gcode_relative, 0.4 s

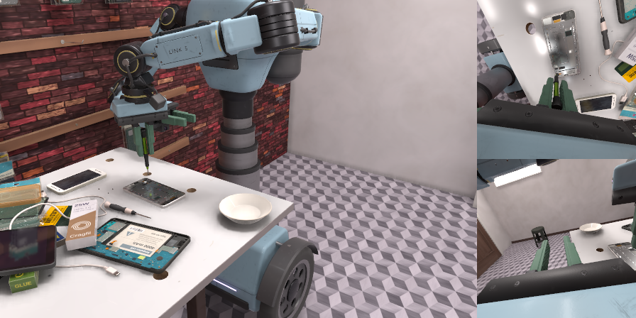R 325 69 119, -5 100 0, 100 5 -1, 28. L 481 80 89, -1 0 -100, 89 -45 -1, 14. Camera 1041 752 427, -75 -54 -39, -58 81 0

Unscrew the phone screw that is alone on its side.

T2 G91 G1 X-0.2 Y0.2 Z-1.8 A-0.8 B-0.6 C-45.0 S0.0
